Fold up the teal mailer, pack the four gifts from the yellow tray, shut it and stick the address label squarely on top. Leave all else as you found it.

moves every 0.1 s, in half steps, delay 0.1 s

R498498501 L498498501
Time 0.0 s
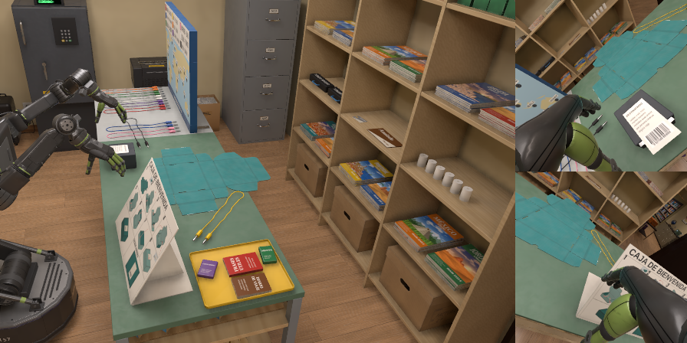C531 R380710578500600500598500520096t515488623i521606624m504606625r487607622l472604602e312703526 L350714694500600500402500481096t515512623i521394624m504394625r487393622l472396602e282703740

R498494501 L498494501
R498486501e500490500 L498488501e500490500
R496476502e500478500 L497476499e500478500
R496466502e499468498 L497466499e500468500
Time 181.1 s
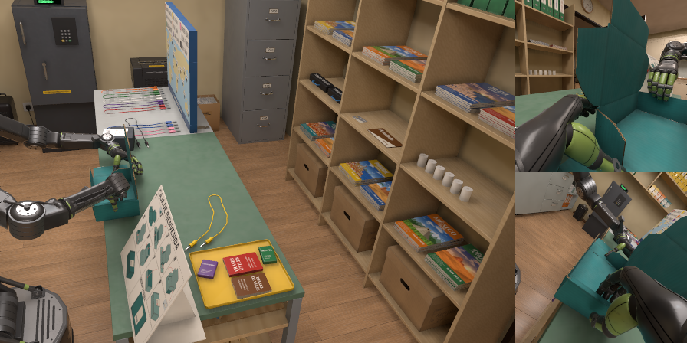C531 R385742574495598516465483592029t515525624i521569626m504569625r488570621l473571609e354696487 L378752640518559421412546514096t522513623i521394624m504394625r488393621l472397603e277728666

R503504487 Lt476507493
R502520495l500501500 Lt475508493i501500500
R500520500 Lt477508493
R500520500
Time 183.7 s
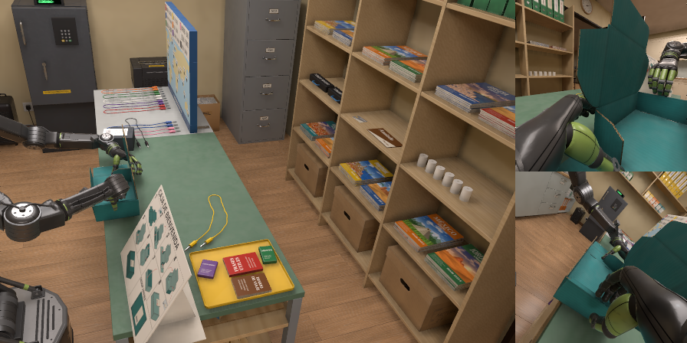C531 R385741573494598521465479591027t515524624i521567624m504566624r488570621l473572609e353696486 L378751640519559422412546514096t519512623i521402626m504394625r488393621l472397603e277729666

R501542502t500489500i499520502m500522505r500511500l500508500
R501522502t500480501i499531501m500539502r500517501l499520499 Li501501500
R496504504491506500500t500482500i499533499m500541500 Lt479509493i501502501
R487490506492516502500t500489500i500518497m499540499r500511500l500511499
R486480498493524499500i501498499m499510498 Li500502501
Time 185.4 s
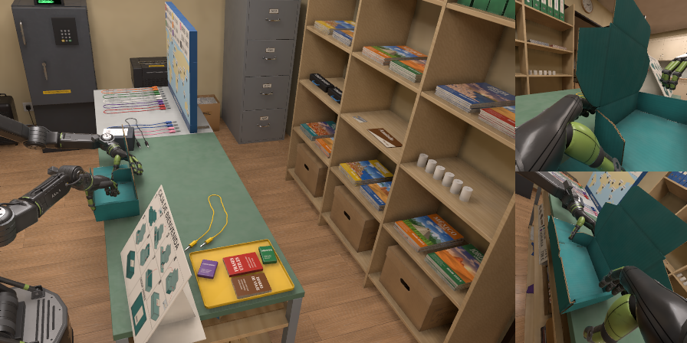C531 R375735568505599512541487590070t515504625i521590626m504590625r488590622l473592608e345686467 L378751640518559421412545514096t520513623i521394624m504394625r488393621l472397603e277728666

R483500511502538499500e509506513 Lt476507493
R486502512502536499500
R488502513501536497500 Lt477507493
R488502513501536497500 Lt478508493
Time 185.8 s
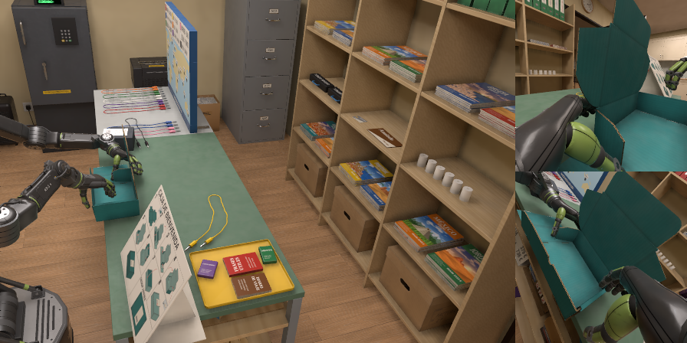C531 R372735569509599511562486578070t515504625i521590626m504590625r488590622l473592608e347687469 L378751640518559421412545514096t520513623i521395624m504394625r488393621l472397603e277729666

R488504513503536496500 Lt479508494
R489506514503536496500
R492508515503538496500 Lt480508494
R493510517502536495500 Lt477508493
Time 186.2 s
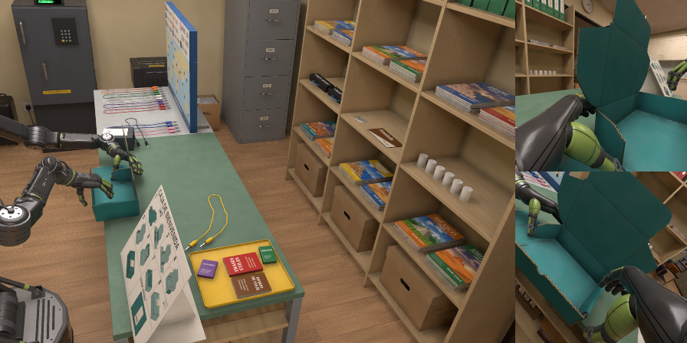C531 R370736572514599509582483555070t515504625i521590626m504590625r488590622l473592608e350692477 L378751640518559421412545514096t521513623i521395624m504394625r488393621l472397603e277729666

R495510516502536495500
R496512515502532495500e516518555
R500516513502526495500 Lt478508494
R506516513502518495500 Lt479508494
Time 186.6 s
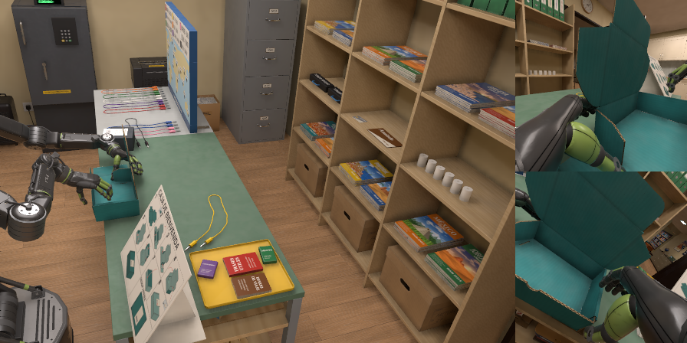C531 R369738575520598507593479531070t515504625i521590626m504590625r488590622l473592608e354697489 L378751640518559421412546514096t521513623i521395624m504394625r488393621l472397603e277729666

R512514510500510496500
R517508507 Lt477508493
R521502507
R517500507
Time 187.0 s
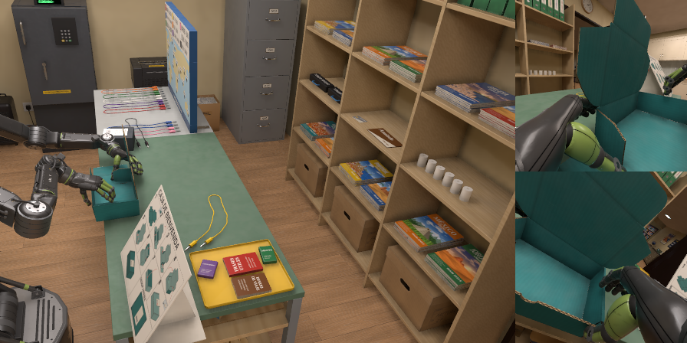C531 R372741577524597505594476523071t515504624i521590626m504590625r488590622l473592608e355700493 L378752640518559421412546514096t522513623i521395624m504394625r488393621l472397603e277728666

Lt479508494
R504500503t501504500 Lt480508494
Rt501506500 Lt481508494
Rt502506500
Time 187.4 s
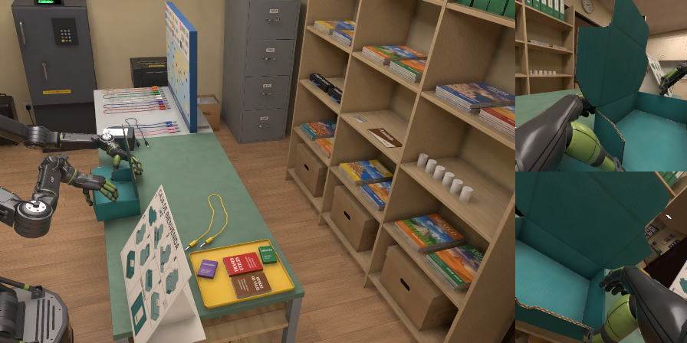C531 R374741578523597505594476523074t514500624i521590626m504590625r488590622l473592608e355700494 L378751640518559421412546514096t521513623i521395624m504394625r488393621l472397603e277728666

Rt502507501 Lt481509494
Lt482509494
R500504500t503507501
R500510500501500497500 Li500499500
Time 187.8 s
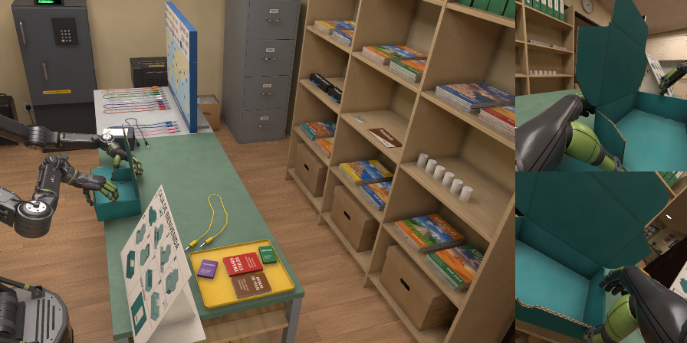C531 R374741578523597505594476523072t514503624i521590626m504590625r488590622l473592608e355700494 L378752640518559422412546514096t522513623i521395624m504394625r488393621l472397603e277728666

R500514500502500495500
R500514500502500495500 Lt482508495
R500516500501500493500
R502516499502500490500m501499501 Li500501501
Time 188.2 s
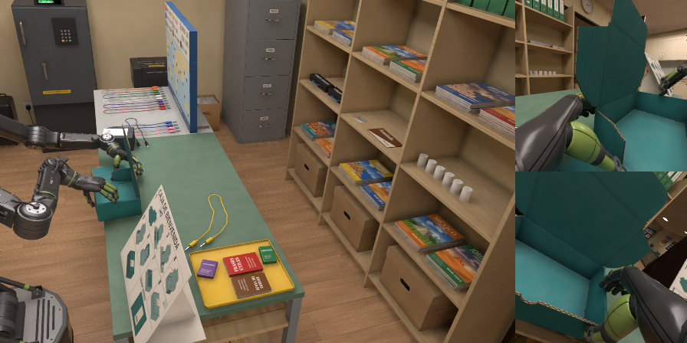C531 R374743578527596507593472523070t515505624i521590626m504590624r488590622l473592608e354701493 L378752640519559422412546514096t522513623i521393624m504394625r488393621l472397603e277728666

R502518499502500490500 Lt481508495
R502518499502500490500m501500502
R501518502502500490500 Lt481509494
R503518501502500490500 Lt480508494
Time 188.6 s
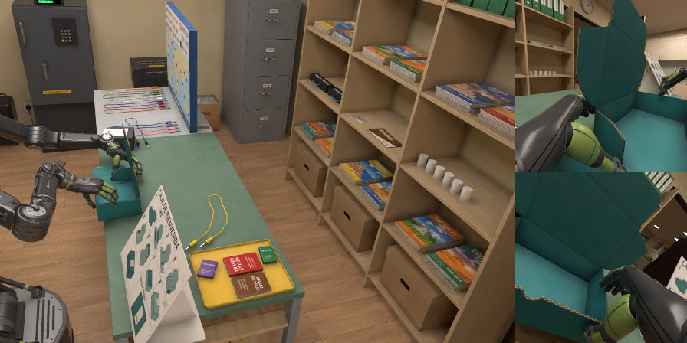C531 R374744578536593509590463522070t516505624i521590626m504590624r488590622l473592608e353703493 L378752641519559422412546514096t522513623i521395624m504394625r488393621l472397603e277728666

R503520501502500495500m500498502e498506501
R503522501t500504500
R504526500i500501499m500498501 Lt481509494
R504528500t500505500i500499500m500498500r500496500l500496501 Lt482509494
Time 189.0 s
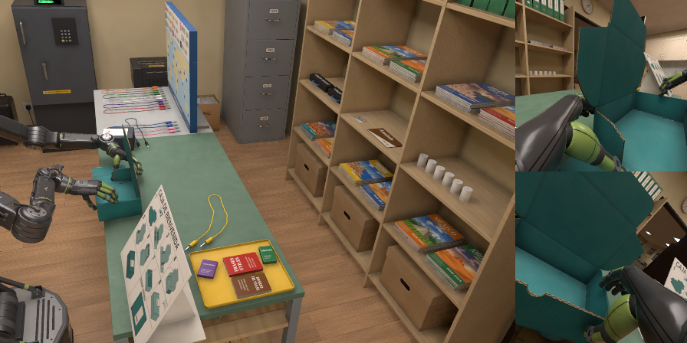C531 R374745578542590510588456521071t515505624i521590626m504592625r488590622l473592608e353705494 L378752640519559421412546514096t521512623i521395624m504394625r488393621l472397603e277729666

R504530500497500508500t500508500i500498500m500497500
Li501499500
Rt501506500 Li501498500
Rt501503501i500501500m501495502
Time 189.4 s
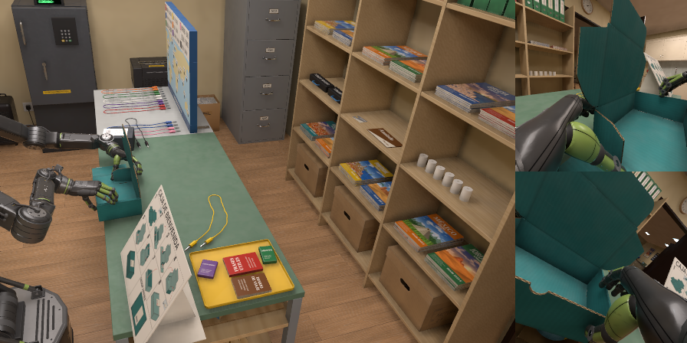C531 R374746578543590510587456520070t514507624i521588626m503595623r488586622l473588609e353706494 L378752640519559421412546514096t521512623i521394624m504394625r488393621l472397603e277729666

Rt501501501i500502500m501496502 Lt483509495
R506526499496498511500
R505528497496498513500t501502500 Lt482509495
R505530497495498516500t501507500i500498500m501495502 Li501499500
R505532497496500518500
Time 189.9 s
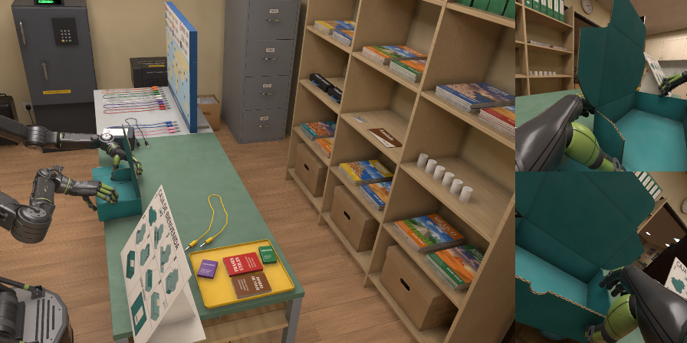C531 R374746578542590510588457521072t514506625i521590626m504596623r488586622l473588609e353705494 L378751641519559422412546514096t521512623i521394624m504394625r488393621l472397603e277728666

R504534498496500520500
R504538498495500521500t501506500i500499500m500491503 Lt481509494i501500500
Ri500499500m501490503r500499500l500499500 Lt480509494
Rt501505500m501489504 Lt479509494
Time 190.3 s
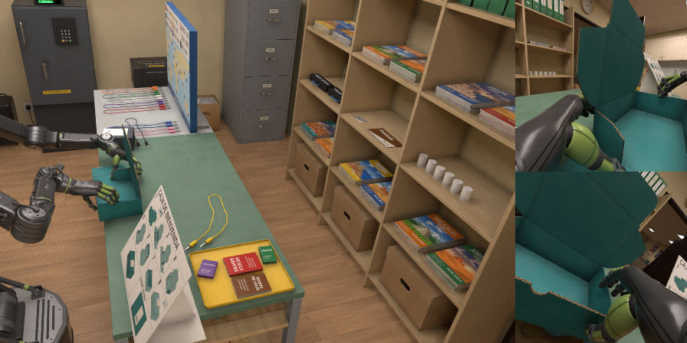C531 R374746578539592510589460521070t514509625i521588626m503599621r488586622l473588609e353705494 L377751641519559422412546514096t521512623i521393624m504394625r488393621l472397603e277728666

Rt501504500i500499500 Li501501500
Rt501502500r500499500 Lt479510493
Rt501501500i500501500
R502522495t501500500i500502500 Lt479510493
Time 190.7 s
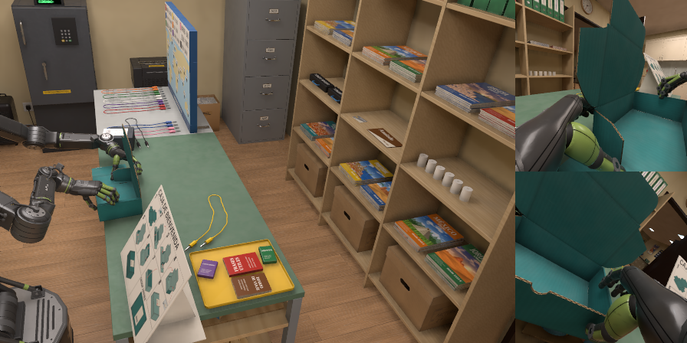C531 R374746578539592510589460521069t514509625i521587626m503600621r488585622l473587609e353705494 L377751640519559421412546514096t520512623i522395624m504394625r488393621l472397603e277728666

R496500493496498518500t501500500m501490504 Lt479510493i500501501
R496482491494492519500t500497500r500505500l500505499e505470479
R495468489494482519500t500495500i500501500m499489502 Li499501500
R496458488493474517500m499491501 Lt477507494
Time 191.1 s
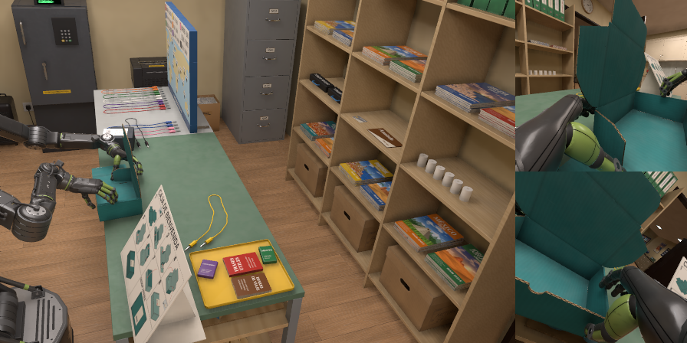C531 R373744577533594508591466524069t515508625i521589626m504596625r488586622l473588609e354702492 L378752640518559421412546514096t522514623i522394624m504394625r488393621l472397603e277729666

R498466492495478512500m500497500 Li499499500
R500484496498488505500m500500499
Lt477506494i500499500
Rm500502500
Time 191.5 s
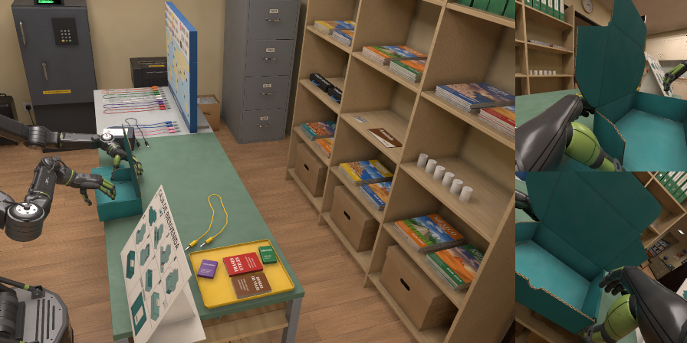C531 R373738575524597509589474538069t515504625i521589626m504588625r488590622l473592608e353696486 L378752640518559421412546514096t522514623i521394624m504394625r488393621l472397603e277728666

Lt476506494
L498498501500500500500t478507494
hold
L499502503t481506494i500501500
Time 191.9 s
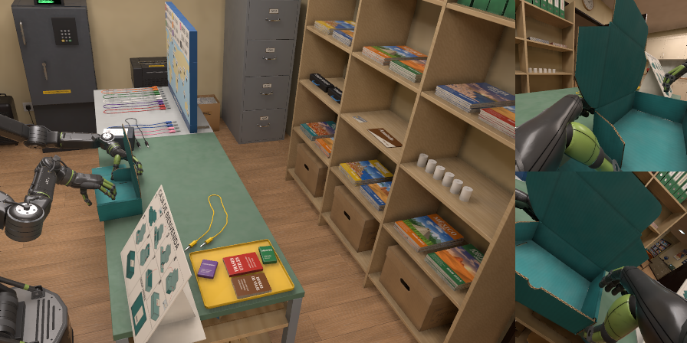C531 R373738575524597509589474538070t515504625i521589626m504590625r488590622l473592608e353696485 L378750640517559421411543514096t513517621i521394624m504394625r488393621l472397603e277728666

hold
Lt487503496
R496502502501504497500 L495518503502500495500i500499500
R496510504502510495500 L489536501504500489500
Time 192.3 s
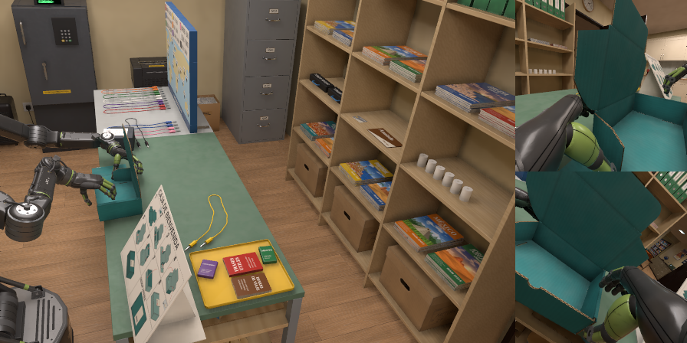C531 R373738575524597509589474538070t515504625i521589626m504590625r488590622l473592608e353696485 L378750640518559421411544513096t512518620i521395624m504394625r488393621l472397603e277728666

R496506502501506497500 L486544498504502489500t488502497
R500486496496488506500 L487546496504502494500t486503496
R504470491495472512500 L490542489t487506496
R508468489495464512500 Lt483508495
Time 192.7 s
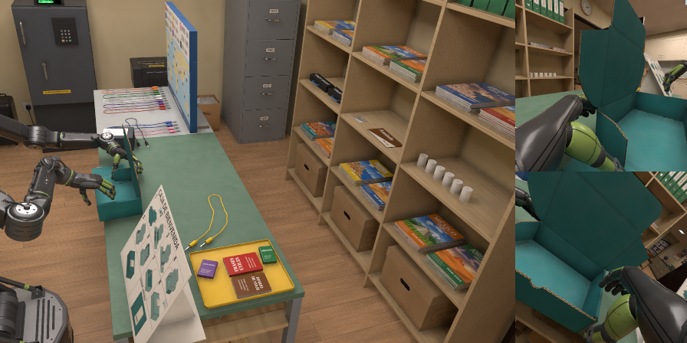C531 R372738575524597509589474538070t515504625i521589626m504590625r488590622l473592608e353696485 L378751642519559422413547514096t520513623i521394624m504394625r488393621l472397603e277728666

R509476491496464509500 Lt484509494
R511484495496466506500 Lt485510494
R509490496497468504500 Lt487511494
R509492496497468504500 Lt488511494
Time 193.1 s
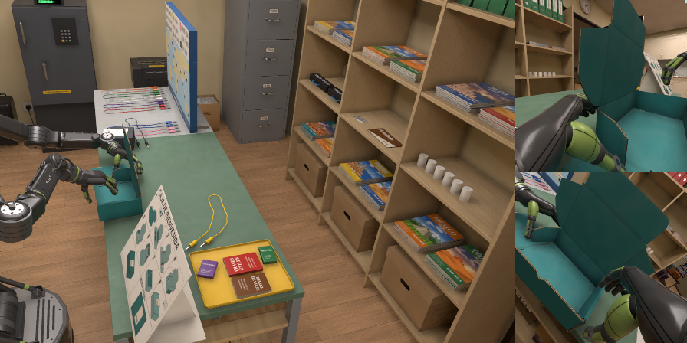C531 R374733574514598510576482563070t515504625i521589626m504590625r488590622l473592608e351689477 L378752642518560422413547515096t522512623i521394624m504394625r488393621l472397603e277728666

R510494497497466504500e491478478 Lt488511495
R513498498497464504500e494476483
R513498498499464503500 Lt487510495
R513500498498464501500 Lt485509495
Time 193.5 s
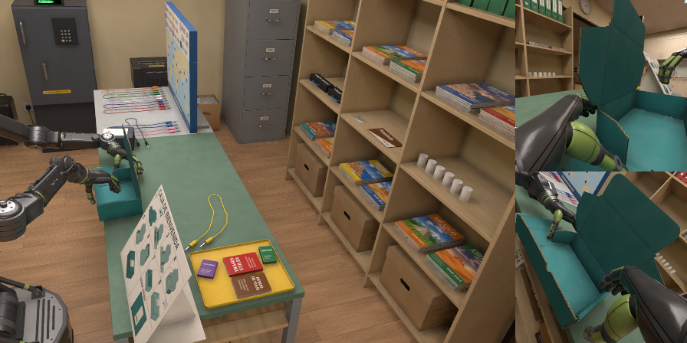C531 R376732573510599511560485579070t515504625i521589626m504590625r488590622l473592608e349685472 L378752642519560422413547515096t524512623i521394624m504394625r488393621l472397603e277728666

R513502498498464501500
R513502500498464501500
R512502501498464501500 Lt484509495
R513502503500464500500
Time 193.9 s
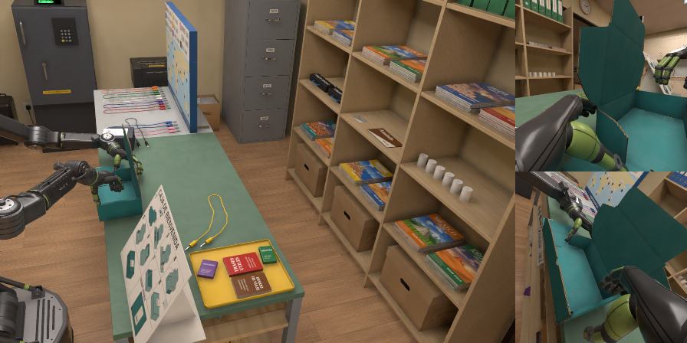C531 R379733573505599512534487593070t515504625i521589626m504590625r488590622l473592608e349683472 L378752642519560422413547515096t524512623i521394624m504394625r488393621l472397603e277728666

R512502505500462500500
R512504505500462500500 Lt483508495
R510508506500462500500 Lt483508496
R511508508500460500500
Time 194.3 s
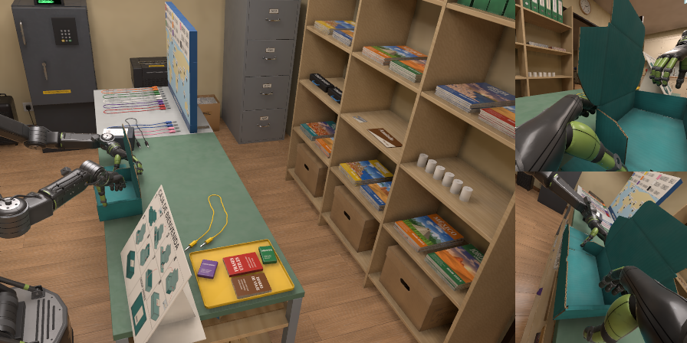C531 R382734574501599513507487599070t515504625i521589626m504590625r488590622l473592608e350684475 L378752642519560422413547515096t524512623i521394624m504394625r488393621l472397603e277728666

R512508510500460500500 Lt484508496
R513508509500462500500 Lt483507496
R513510509500462500500
R512510510502462499500e519506551
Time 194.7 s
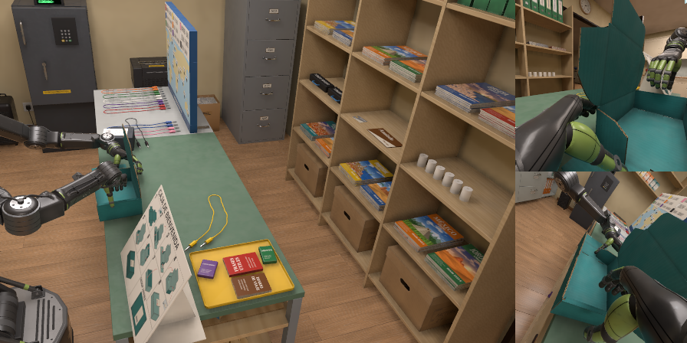C531 R384736576497599513478487597070t515504625i521589626m504590625r488590622l473592608e354689483 L378752642518560422413547515096t524512623i521394624m504394625r488393621l472397603e277728666

R509508509502468499500e516502546
Re507502523
Lt483506496
hold
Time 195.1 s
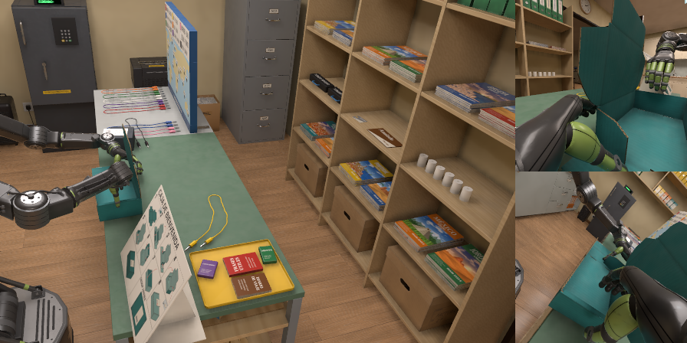C531 R386737578495599513461486591070t515504625i521589626m504590626r488590622l473592608e356690491 L378752642518560422413547515096t524512623i521394624m504394625r488393621l472397603e277728666

hold
Lt484506496
hold
R501500497
hold
Lt485505497
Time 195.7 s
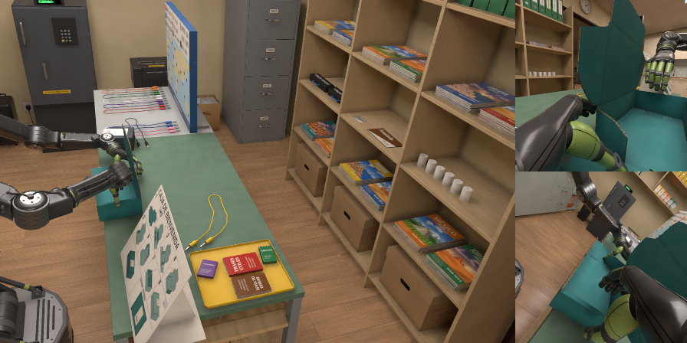C531 R386737578495599513461486591070t515504625i521589626m504590626r488590622l473592608e356690491 L378752642518560422413547515096t524511623i521394624m504394625r488393621l472397603e277728666

hold
hold
Rt502511500i500487500m500489500r500488500l496501500 Lt485504497
Rt502515500i500486500r497490501l497489503
Ri500487500m500490500r497486499l498487504
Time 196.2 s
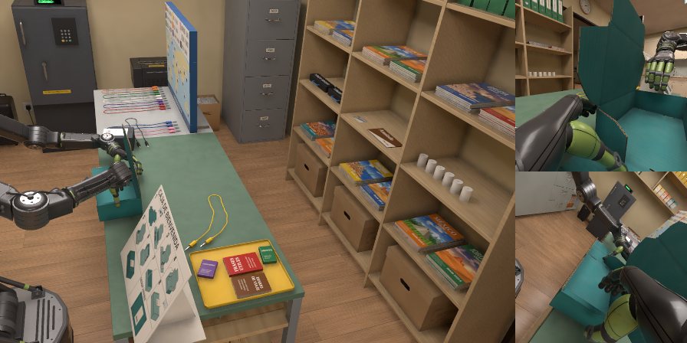C531 R386738578495599513461486591059t516509625i521583626m504584626r488584622l471592608e356690491 L378752642518560422413547515096t524510623i521394624m504394625r488393621l472397603e277728666

Ri500493500m500491500r499487498l498487503 Lt485505497
Rr501487497l499487502 Lt485506497
Rr501488497l500487501 Lt485505497
Rr501488496l502488500
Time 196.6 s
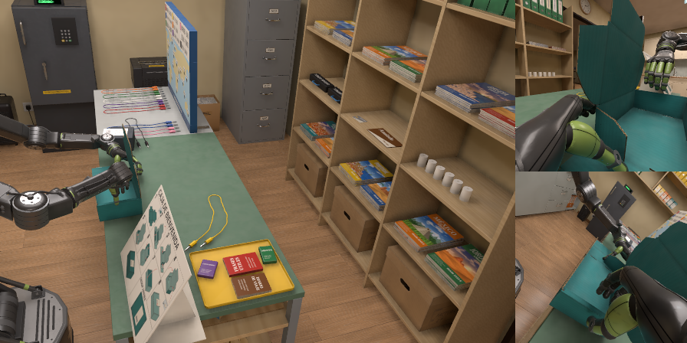C531 R386738578495599513461486591039t517519625i521573626m504573626r486568620l469574613e356690491 L378752642519560422413547515096t525510623i521394624m504394625r488393621l472397603e277729666

Rr501488495l504488499
Rr502489495l504489499
Rr502489494l504489498
Rr502490493l504489497 Lt483505498
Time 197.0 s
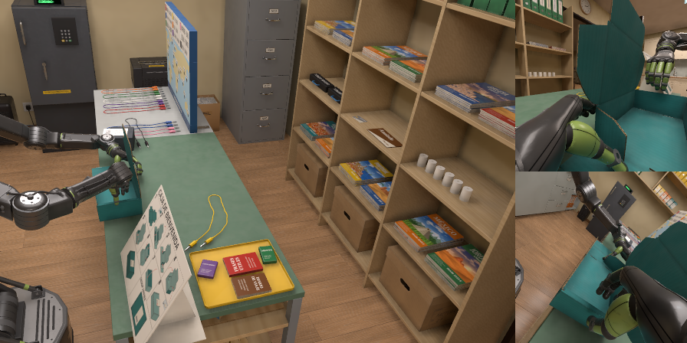C531 R386738578495599513461486591038t517519625i521572626m504573626r488553614l473559612e356690491 L378753642519560422413547515096t525510622i521394624m504394625r488393621l472397603e277729666

Rr501490493l504489497
Rr501491494l498503500
Rr501491492l501496498 Lt482505497
Rr502492492l505490495
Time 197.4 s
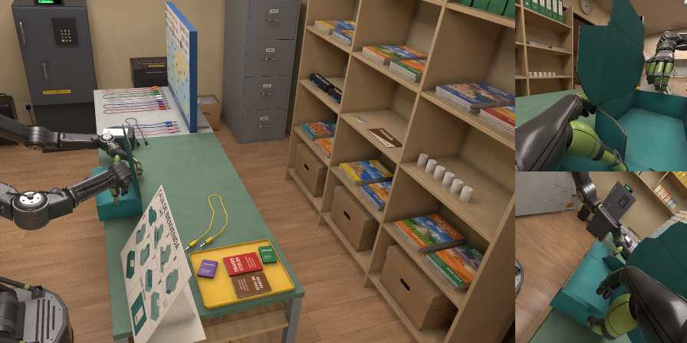C531 R386737578495599513461486591038t517519625i521572626m504573626r489542607l476549609e356690491 L378752642519560422413547515096t525510623i521394624m504394625r488393621l472397603e277729666

Rr501492491l505490495
Rr501493491l505491495 Lt482505497
Rr501493491l503494495
Rr501494491l503494495 Lt481505497
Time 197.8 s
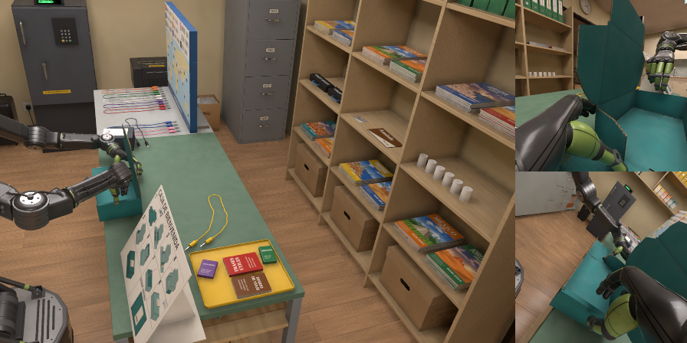C531 R386738578495599513461486591038t517519625i521572626m504573626r491531594l480539604e356690491 L378753642519560422413547515096t525510623i521394624m504394625r488393621l472397603e277729666

Rr501495490l503496496
Rr500495490l503497496
Rr500497492l503498497 Lt481505497
Rr500499494l503498497 Lt480505497
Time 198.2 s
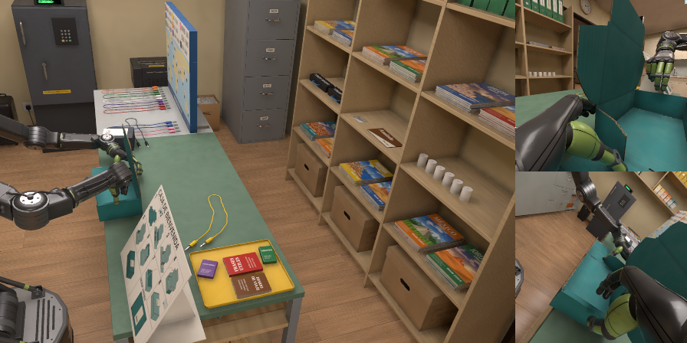C531 R386737578495599513461486591038t517519625i521572626m504573626r492525584l481533599e356690491 L378752642519560422413547515096t525510623i521394624m504394625r488393621l472397603e277729666

Rr500501496l503499497
Rr500501496
R500500500r500501496l502499497
R500504500r500501496l502499497 Lt480504497
R500508500498500501500r500501496l502499497
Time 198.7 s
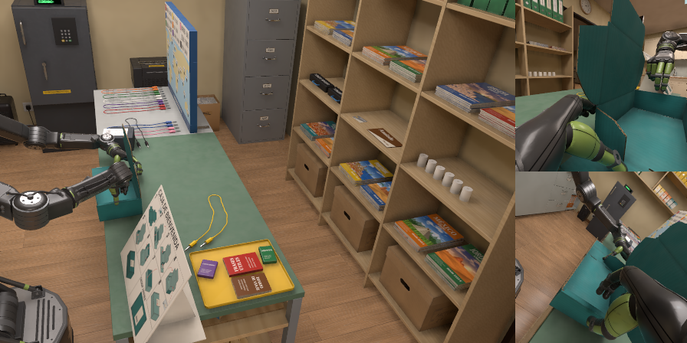C531 R386737578495599513461486591038t517519625i521572626m504573626r492525576l482531595e356690491 L377752642519560422413547515096t524510623i521394624m504394625r488393621l472397603e277729666

R499510498r500502497l503499496 Lt479504497
R499512498r499502497l503499496
R500512500499500498500r499502497l503499496
R501510502r499502497l502499496
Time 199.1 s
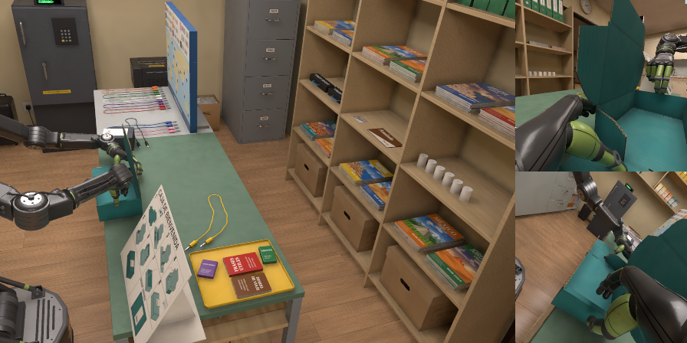C531 R386740577495599512461487591038t517519625i521572626m504573626r492527570l482529590e356691492 L377752642518560422413546515096t524510623i521394624m504394625r488393621l472397603e277729666

R500510500r500502497l502499496
R500510500r500502497l502499496
R500510500r500503498l502499496 Lt481505496
R500510500r499503498l502499496 Lt481504496
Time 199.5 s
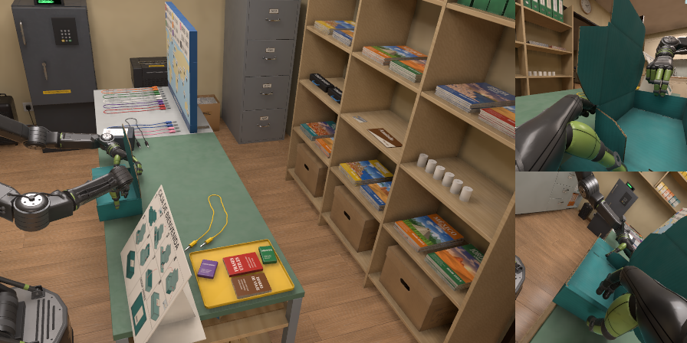C531 R386742578495599512461487591038t517519625i521572626m504573626r491530566l482528586e356692492 L377752642518560422413546515096t523510623i521394624m504394625r488393621l472397603e277728666

R500510500r499503498l502500496
R500510500r499503498l502500496
R500510500497500499500r500503498l502500496 Lt481504497
R500510500r500503498l502500496 Lt483504497
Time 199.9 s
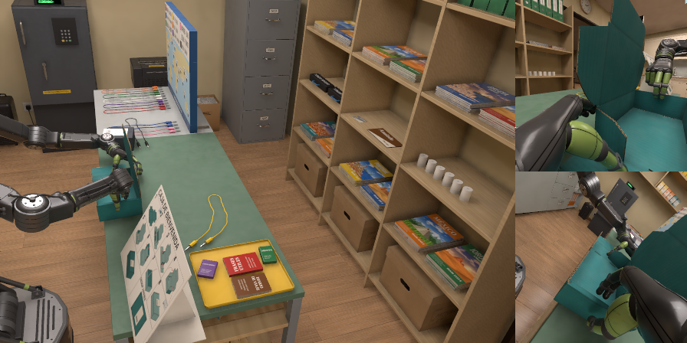C531 R386744578495599512461487591038t517519625i521572626m504573626r491533563l482527583e356693492 L377752642518560422413546515096t524511623i521394624m504394625r488393621l472397603e277728666

R500510500r500503498l502500496 Lt484504497
R500512500r499502498l502500496 Lt486504497
R500510500l502500496 Lt487505497
R499510498l501500496 Lt488505497
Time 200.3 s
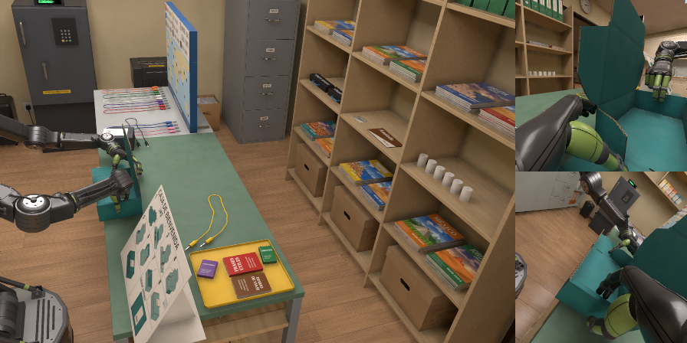C531 R386747578496599511461488591038t517519625i521572626m504573626r491537559l483527578e356694493 L377752642518560422413546515096t525510623i521394624m504394625r488393621l472397603e277728666

R499510498l501500496 Lt488505497
R499510498l501500496
R500510500499500498500l502501496
R500510500l502501496
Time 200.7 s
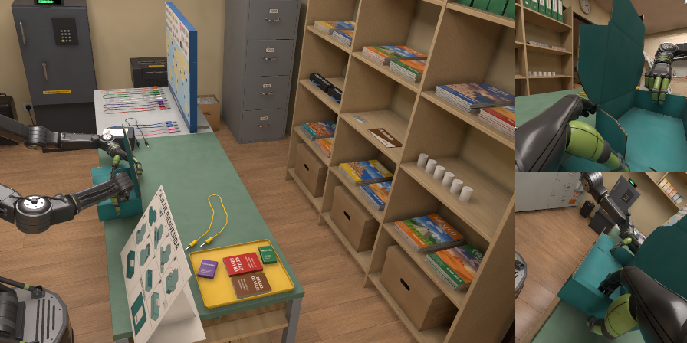C531 R386749578496599511461488591038t517519625i521572626m504573626r490538558l482527575e356696493 L377753642518560422413547515096t527510623i521394624m504394625r488393621l472397603e277729666

R499510498l501501496
R499498498r500500501l501501496 L500498500500500500500
Rr500500502 Lt486506497
Rr500500502l501501497 L500500500t488506497
